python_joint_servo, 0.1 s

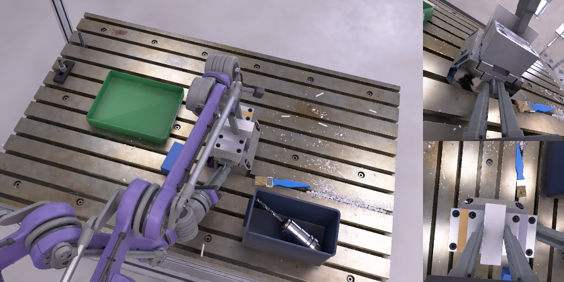R joints 5 76 95 -15 84 -94, 725 -309 149, 0 -26 -97, -100 0 0, 33. L joints -44 81 148 120 -33 101, 617 -300 52, 91 -24 -34, 0 -81 58, 14. Torso joints 328. Camera 81 -365 1168, 49 10 -87, 27 -96 4
right.servo_j([0.094, 1.322, 1.656, -0.257, 1.472, -1.641])
right.gripper.move(0.033)
left.servo_j([-0.760, 1.410, 2.575, 2.100, -0.568, 1.761])
left.gripper.move(0.014)
torso.move(0.328)

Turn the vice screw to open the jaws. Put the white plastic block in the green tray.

right.servo_j([0.094, 1.313, 1.652, -0.257, 1.472, -1.641])
right.gripper.move(0.000)
left.servo_j([-0.740, 1.427, 2.616, 2.075, -0.465, 1.950])
left.gripper.move(0.000)
